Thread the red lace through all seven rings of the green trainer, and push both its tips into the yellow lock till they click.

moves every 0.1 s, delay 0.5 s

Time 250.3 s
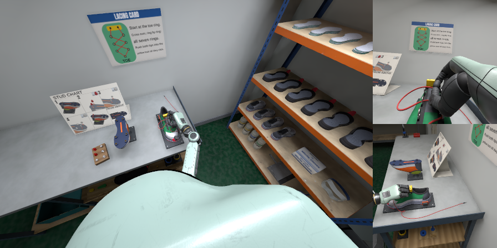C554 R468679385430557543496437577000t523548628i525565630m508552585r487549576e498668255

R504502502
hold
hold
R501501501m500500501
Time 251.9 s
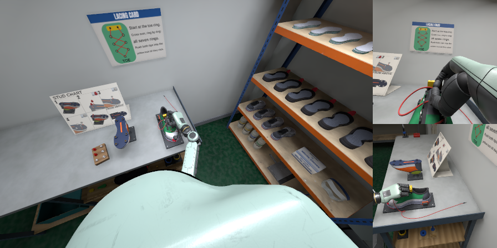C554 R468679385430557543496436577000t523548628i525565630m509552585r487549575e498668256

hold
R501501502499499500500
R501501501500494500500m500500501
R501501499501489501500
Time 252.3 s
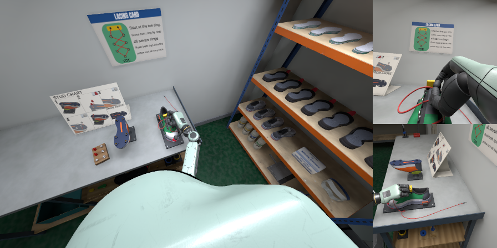C554 R468679386430557543496436577000t523548628i525565630m508552584r487549575e498668256

R502500500500491501500
R503500502
R503501502
R503501502t499503499
hold
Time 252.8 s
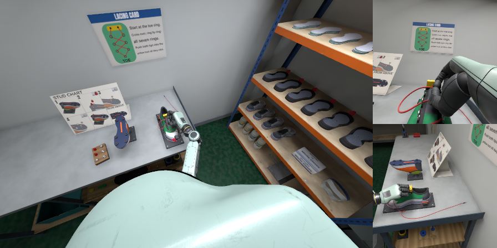C554 R468679385427556539491436576000t523548628i525565630m508552585r487549576e499667260

hold
hold
hold
R500500501500500500500
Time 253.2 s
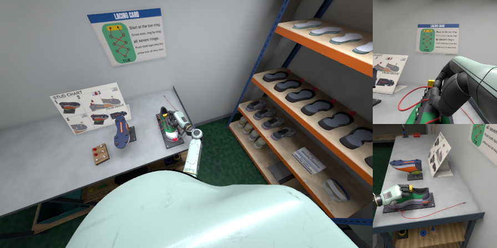C554 R469679385425556535488436576000t524548628i525565630m508552585r487549576e500667261

hold
hold
hold
R500500500500500500500
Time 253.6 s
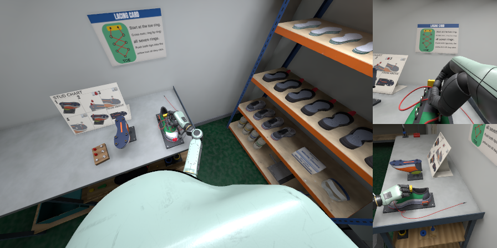C554 R469679385425556535488436576000t525548628i525565630m508552585r487549576e500667261

hold
hold
hold
hold
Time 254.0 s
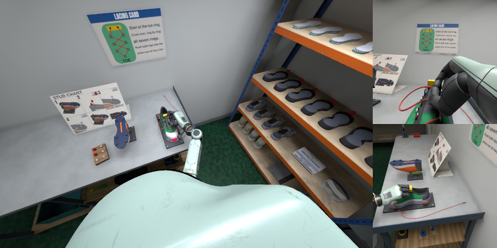C554 R468679385425556535488436576000t525548628i525565630m508552585r487549576e500667261

R500500500500500500500
hold
hold
hold
R501500501t498502499
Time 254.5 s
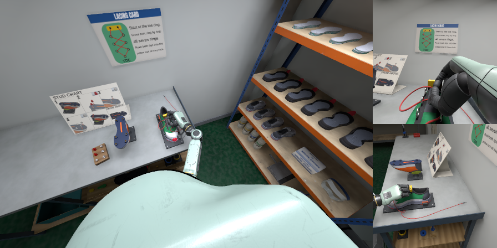C554 R468679385425556536489436576000t525549628i525565630m508552585r487549576e500667260

R502500503501498500500t498499500i500501500m500500502r500500502
R503500503t498494500i499505500m500500503r500499503
Rt498492500i499507500r500499504
Rm500500503
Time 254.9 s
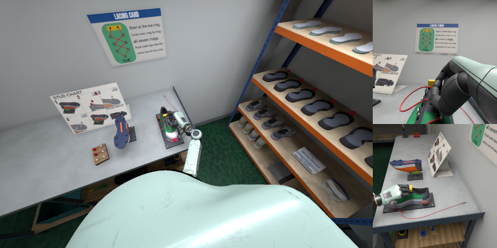C554 R468679385425556536489437576000t524549628i525565630m508552585r487549576e500667260

Rt496494501
hold
Rt495496501
Rt495496501
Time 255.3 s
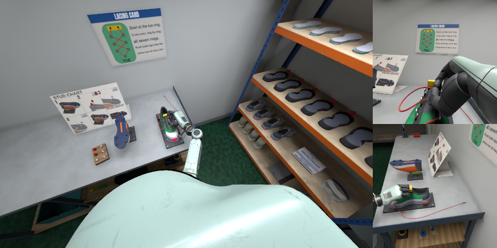C554 R469679385425556535488436576000t525545628i525568630m508552588r487548578e500667261

Rt494496501
hold
R501503500t494497501
R503501499501499500500t494497501
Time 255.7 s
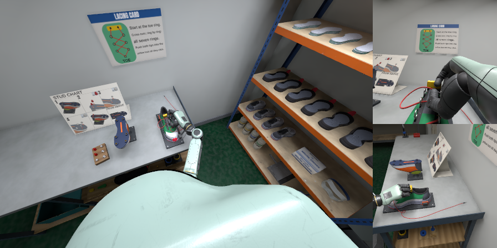C554 R469679386425556535488436576002t525541628i524572630m508552590r487548580e500667261

R510496497501499498500t494497501
R515493497501501495500
R512494501502503490500
R507496504503503486500t496500500
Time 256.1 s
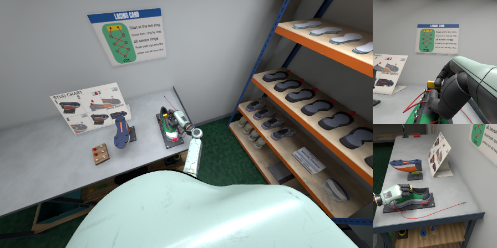C554 R469678386425556535488436576003t524540628i524572630m508552590r487548580e500667261

R504495506503504484500t501501499
R504495506503505484500t504502499
R504495504503505484500t504502499
R504495504502505484500t503502500
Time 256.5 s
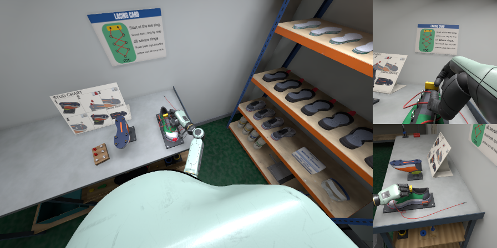C554 R473676384429560537486437576005t519538629i524572630m508552590r487548580e500667260

R504495505502505485500
R503496505502505487500
R503498503502504490500
R502499502501502493500
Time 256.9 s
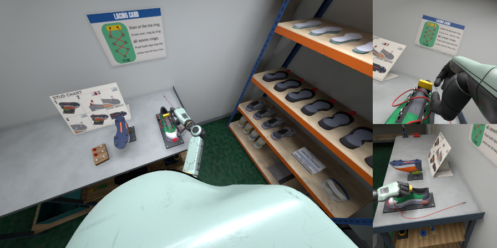C554 R476675387448574544475438575004t520539629i524572630m508552590r487548580e499667259

hold
R500499500
hold
hold
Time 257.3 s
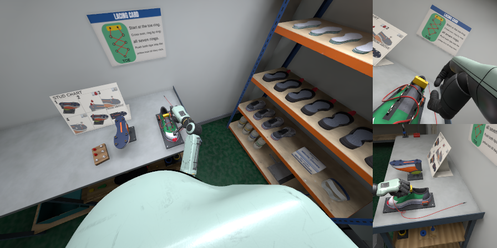C554 R478674389468581549468442575003t522540629i524572630m508552590r487548580e498667259

hold
hold
hold
hold
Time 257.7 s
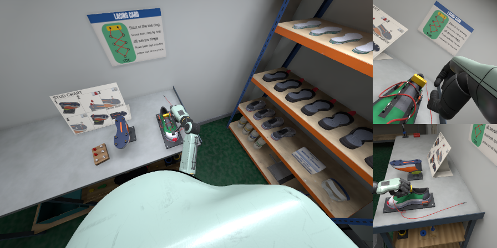C554 R479673390472582550467443575003t522540629i524572630m508552590r487548580e498667259

hold
hold
hold
hold
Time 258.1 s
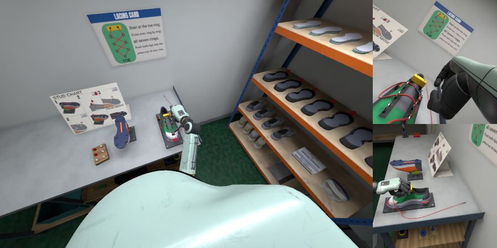C554 R479673390472582550467443575003t522540629i524572630m508552590r487548580e498667259

hold
hold
hold
hold
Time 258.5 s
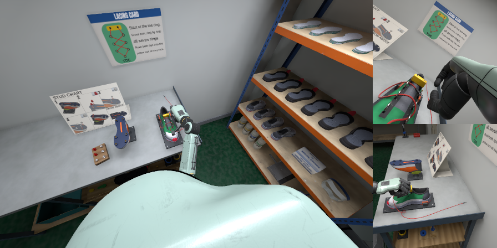C554 R479673390472582550467443575003t522540629i524572630m508552590r487548580e498667259

hold
hold
hold
hold
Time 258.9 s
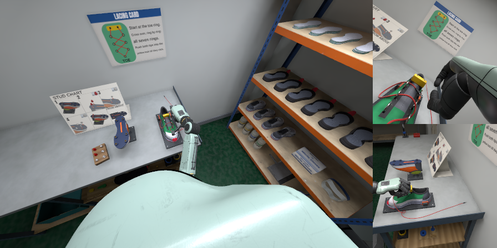C554 R479673390472582550467443575003t522540629i524572630m508552590r487548580e498667259

R500501500496501502500
R500502500492501504500
R499502500488501506500
R500503500484502507500
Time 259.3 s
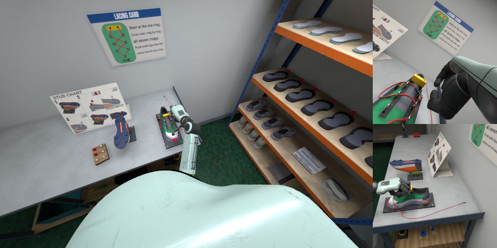C554 R479673390472582550467443575003t522540629i524572630m508552590r487548580e498667259

R500504500482502508500
R500504500482502508500
R500504500482502508500
R500505500482502508500
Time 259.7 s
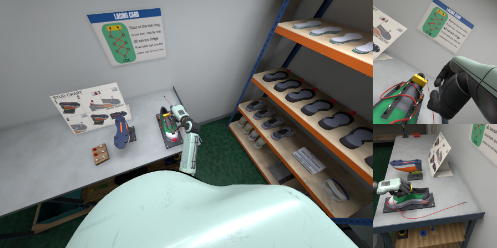C554 R479674389469585543470448580003t522540629i524572630m508552590r487548580e498667262

R500505500483502508500
R499505500484502507500
R497507499487501506500
R496509499491501504500
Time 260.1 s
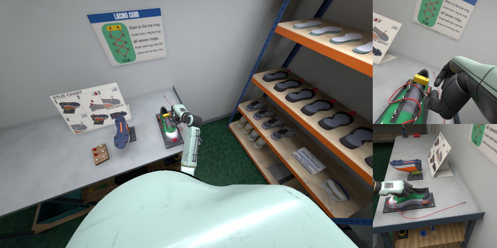C554 R478676388459589521478468592003t522540629i524572630m508552590r487548580e500664271

R495509499
R494508499
R496505499500500500500
R499502500
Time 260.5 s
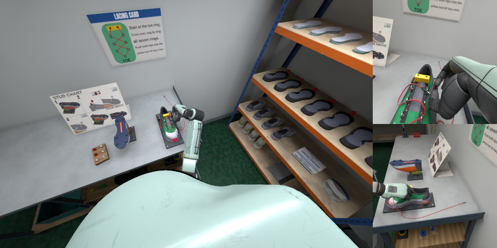C554 R477679387449586500483490598003t522540629i524572630m508552590r487548580e502661278

hold
hold
Rt500501500i500499500
Rt500504500i501495500
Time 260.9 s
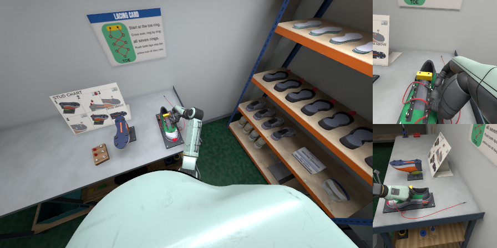C554 R475682387447585495484495599003t522540629i524572630m508552590r487548580e501661279

hold
Rt500504500i500495500
Rt500499500i500495500
Ri500495500
Rt501504498i501497498m500500499r500501499
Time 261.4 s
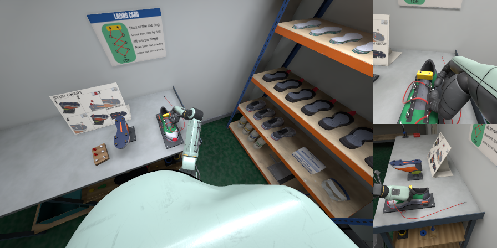C554 R475682387447584496484495599002t522541629i524571630m508552590r487548580e501661279

Rt502514494i502490494m500500496r500500497
Rt503521489i503485489r500500496
Ri504485490m500500496
Rt502513493i503488492m500500496r500500496
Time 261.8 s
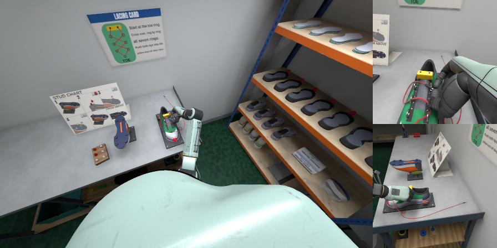C554 R475682387447584496484495599000t522543629i525565631m508552590r487548580e501661278

Rt502509495i502491494m500500496
Rt501507496i501493495m500500496r500500497
R500501501501499499500m500500496r500501497
R501502501503498501500m500500496r500501497
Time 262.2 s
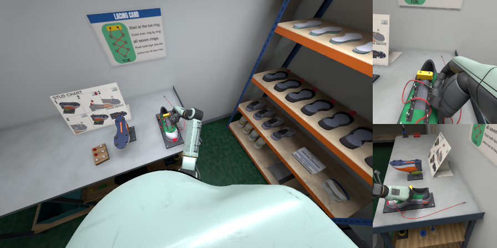C554 R475682387447584496484495599000t522547628i526563630m508552586r487548577e501661278

R503503501507498506500
R504503501508499508500m500501497r500501497
R503501500505499505500t502509495i502491494
Rt502512494i503489493m500502498r500501498
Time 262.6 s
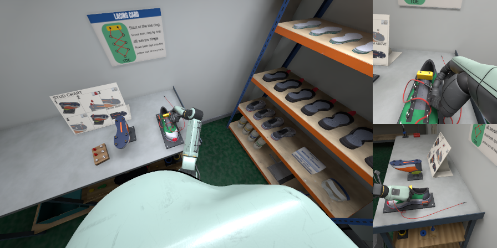C554 R475683387447585496484495599000t522547628i525563630m508552581r487548573e501661279

Rt501508496i502492495r499502499
Rt501507496
R500501500501500502500
R500501501504498507500
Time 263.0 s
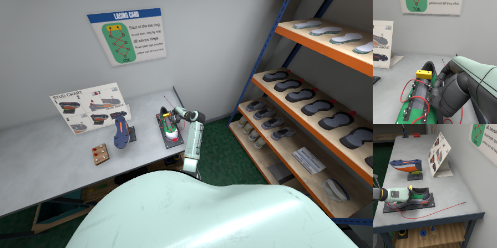C554 R476683388441580502482485597000t522547628i525563630m508553577r487550569e503662276

R500502501507496511500
R501503501509495512500t501509495i500491494
R500503501511494511500t502511494i501489493
R501501502513494509500t502513493i503487492
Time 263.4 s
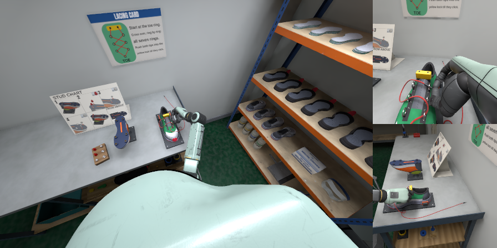C554 R476683388440580502482484597000t522547628i526563630m508555575r486552568e503662276

R500501503514493506500t503515491i503486490
R500500503514493504500t503517490i504484489
R500500503514493502500t503518488i504483487
R500499502514493498500
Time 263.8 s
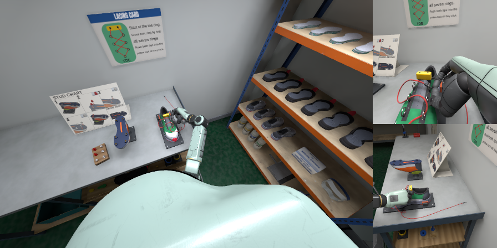C554 R475684388428569506479470593000t522547628i525563630m508555575r486552568e505662275

R500497502513495494500t503518489
R500496501512498491500t503516490i504485489
R500496500511499488500t502512493i502488492m500500499r500501499
R500496500509500486500t502508496i502492495r500501498
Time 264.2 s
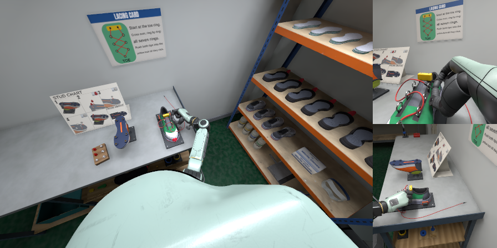C554 R475684390422561512473449582000t522548628i525563630m508555575r486552568e507660279

R501495501508500486500t501507496i501493495r500500499
R501496501508500487500
R501497500506500489500m500500501
R500499500503500494500
